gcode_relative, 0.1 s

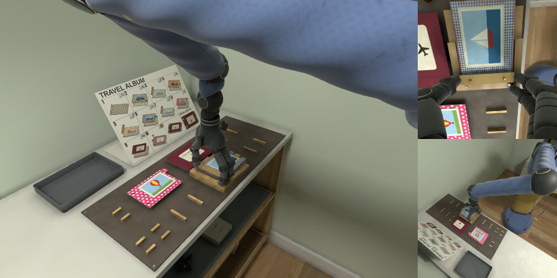R 562 -686 48, -1 1 -100, -89 45 1, 104, tips 0 -66 177, 15 63 178, -15 59 178. Base. Camera 358 16 633, 24 -81 -53, -96 -29 0

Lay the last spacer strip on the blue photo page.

G91 G1 X0.2 Y0.5 Z-0.3 A0.0 B0.0 C0.0 S89.4
